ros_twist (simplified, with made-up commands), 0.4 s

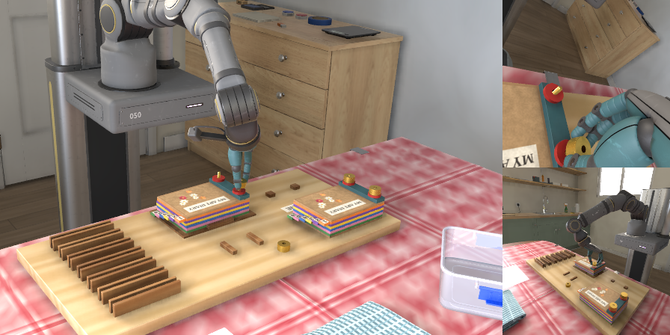R 512 12 93, -1 0 -100, -67 74 1, 15, tips 12 26 104, 21 53 105, 5 54 105. Base. Camera 1417 -648 600, -73 56 -39, 59 81 4

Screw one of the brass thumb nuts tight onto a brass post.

twist: {linear: {x: -0.001, y: -0.001, z: -0.016}, angular: {x: 0.00, y: 0.00, z: 0.00}}
gripper: {position: 0.000}
thumb: {thumb_x: 0.000, thumb_y: 0.000, thumb_z: 0.000}
index: {index_x: 0.000, index_y: 0.000, index_z: 0.000}
middle: {middle_x: 0.000, middle_y: 0.000, middle_z: 0.000}
cmd_vel: {linear: {x: 0.000, y: 0.000}, angular: {z: 0.000}}
